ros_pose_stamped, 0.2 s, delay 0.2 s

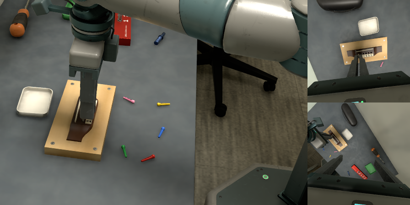R 548 -471 279, 0 0 -100, 0 -100 0, 128. L 617 -238 55, 0 0 -100, -71 -71 0, 7. Camera 1041 338 669, -56 -54 -63, -76 65 11
right_pose: {position: {x: 0.5479, y: -0.4714, z: 0.2791}, orientation: {x: -1.000, y: 0.000, z: 0.001, w: 0.001}}
right_gripper: {position: 0.1280}
left_pose: {position: {x: 0.6166, y: -0.2384, z: 0.0551}, orientation: {x: -0.924, y: 0.382, z: -0.001, w: 0.000}}
left_gripper: {position: 0.0067}

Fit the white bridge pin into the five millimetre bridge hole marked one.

right_pose: {position: {x: 0.5479, y: -0.4714, z: 0.2790}, orientation: {x: -1.000, y: -0.001, z: 0.000, w: 0.001}}
left_pose: {position: {x: 0.6159, y: -0.2387, z: 0.0411}, orientation: {x: -0.924, y: 0.381, z: -0.002, w: 0.000}}
left_gripper: {position: 0.0000}
